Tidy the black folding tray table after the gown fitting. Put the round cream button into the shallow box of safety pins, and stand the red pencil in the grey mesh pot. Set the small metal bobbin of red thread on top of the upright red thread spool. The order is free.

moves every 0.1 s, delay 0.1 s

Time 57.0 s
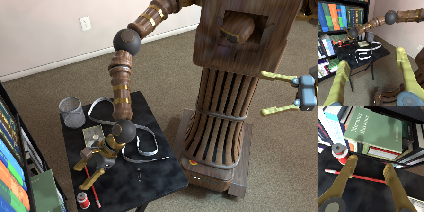C546 R433690355435568467455500589060e472618444 L567623385405523522512461591100e610544413

R503514506
R505510507
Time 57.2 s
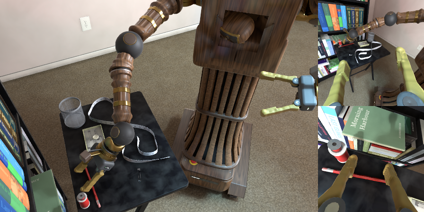C546 R433693355436569467455500589060e474620444 L567623385405523522512461591100e610544413

R507507508
R510503509
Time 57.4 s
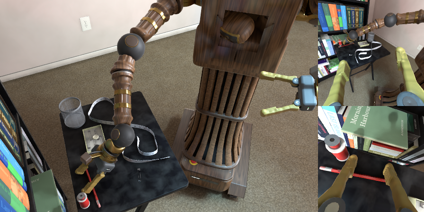C546 R434696356436569467455500589060e474621444 L567623385405523522512461591100e610544413

R514500510
R519499513
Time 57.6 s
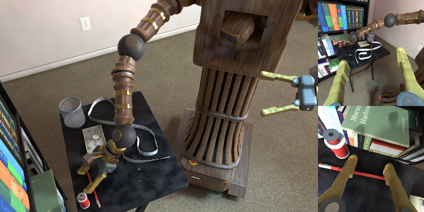C546 R435697356436569467455500589060e474621444 L567623385405523522512461591100e610544413

R524498515
R527499516
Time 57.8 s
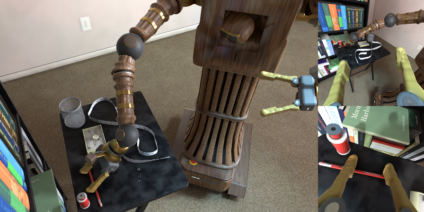C546 R438697358436569467454500589060e472620445 L567623385405523522512461591100e610544413

R527499516
R525499515
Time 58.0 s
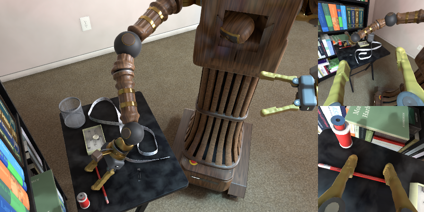C546 R442697360436569467454500589060e470619446 L567623385405523522512461591100e610544413

R522499513
R517499511
